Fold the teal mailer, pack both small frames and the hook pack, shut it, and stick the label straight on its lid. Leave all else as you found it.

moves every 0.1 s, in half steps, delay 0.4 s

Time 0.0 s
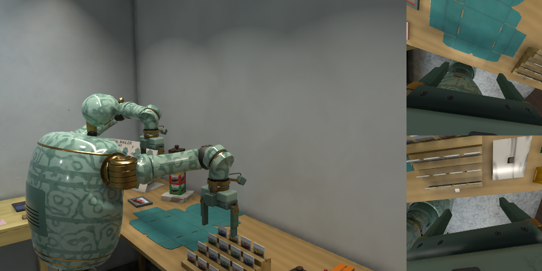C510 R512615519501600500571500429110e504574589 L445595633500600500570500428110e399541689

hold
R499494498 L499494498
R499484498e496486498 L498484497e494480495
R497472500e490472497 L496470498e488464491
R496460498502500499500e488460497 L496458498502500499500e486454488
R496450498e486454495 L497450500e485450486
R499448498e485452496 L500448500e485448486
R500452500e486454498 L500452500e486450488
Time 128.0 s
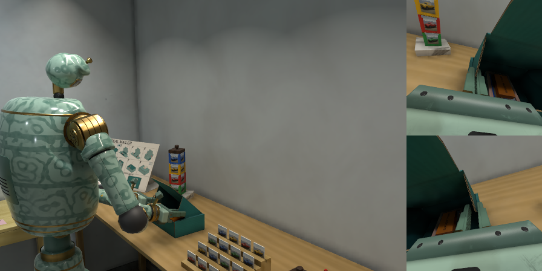C510 R477646629581523554555501417016e443611531 L448645672580523556558499418002e335618658

R513476458472476503500e563442440
R552478469462464506504e599410446
R562478473458460507500
R556474475456460508505
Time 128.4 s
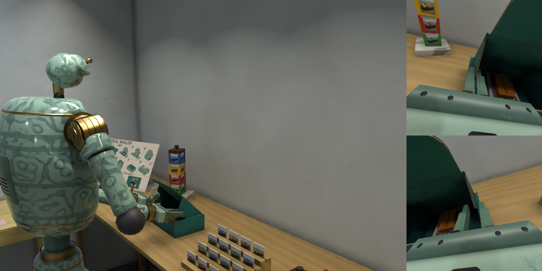C510 R471644624580524555556501417026e442609524 L448645672580523556557499418002e335618658

R548466481456460508500
R538458494456460508505
R524448509456462508500
R511436522456462508506
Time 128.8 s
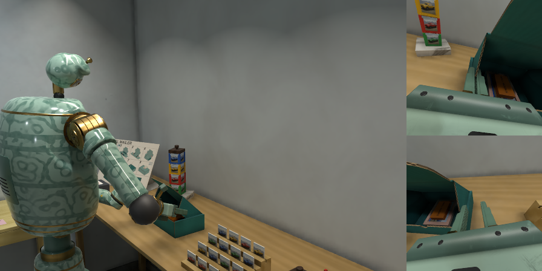C510 R481639617563544564576482437035e462588514 L448645672580523556558499418002e335618658

R502430529456460508500
R494428535456460508507
R487432540454460509500
R475442546454460509508
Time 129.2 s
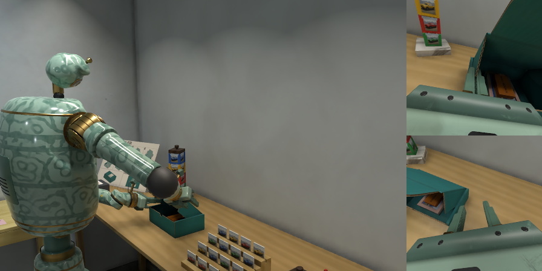C510 R488629617541568561591472470046e474570515 L448645672580523556557499418002e335618658

R460458553456460508500e530462617
R443476560456460508510
R430490567458460507500
R425500566459462506508
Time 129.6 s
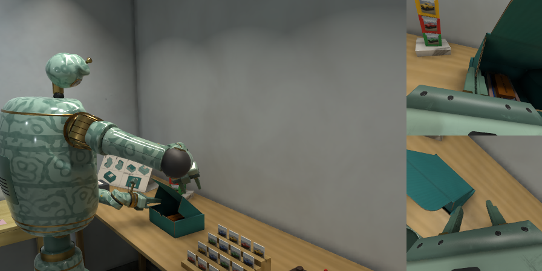C510 R487614624520587545596474507061e482560530 L448645672580523556558499418002e335618658

R425506564460466507500
R444520549469474506500
R471540524484486502500
R489554506
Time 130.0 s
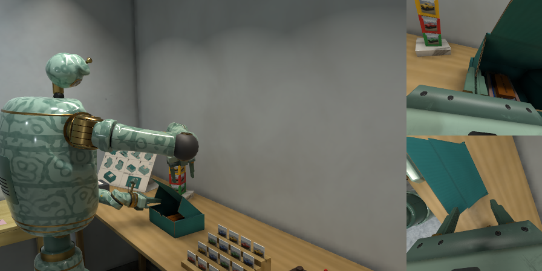C510 R474610638505598518590488543079e484554560 L448645672580523556558499418002e335618658

R497558500
R504564502
R504566502
R504558502503502498492
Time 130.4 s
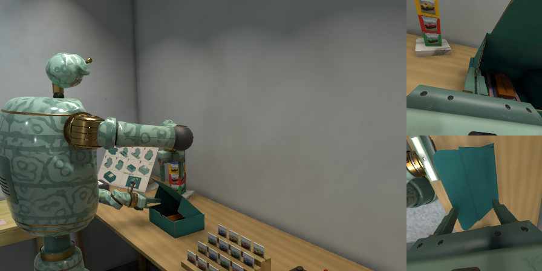C510 R463616646500600499581501558080e479556576 L448645672580522556558499418002e335618658

R503550500
R506538501507500490500
R508524501514500479500
R510510503521502472488
